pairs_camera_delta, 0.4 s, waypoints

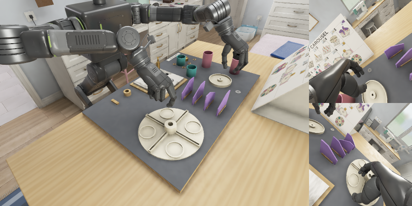R 22 -14 590, 4 75 66, 84 33 -43, 59, tips 15 10 125, 23 83 126, 7 83 126, -10 40 66, -22 40 59. L 315 -147 684, 6 75 66, -76 -40 52, 26, tips 15 -26 124, 24 -67 125, 7 -67 125, -10 -40 66, -21 -39 59. Base. Camera 1341, -5 -75 -66

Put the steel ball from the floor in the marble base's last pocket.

R: position x=+28 y=+56 z=-63 rotation rx=-0.3 ry=-5.8 rz=-5.7 thumb thumb_x=+0 thumb_y=-1 thumb_z=+0 index index_x=+1 index_y=+0 index_z=+0 middle middle_x=+0 middle_y=+0 middle_z=+0 ring ring_x=+0 ring_y=+1 ring_z=-1 little little_x=+1 little_y=-1 little_z=+1 | L: position x=+1 y=-1 z=-1 rotation rx=-0.2 ry=+0.2 rz=+0.3 thumb thumb_x=+0 thumb_y=+1 thumb_z=+0 ring ring_x=+0 ring_y=-2 ring_z=-2 little little_x=+0 little_y=-1 little_z=-1 | base forward=+1 left=+0 turn_left=+0.0
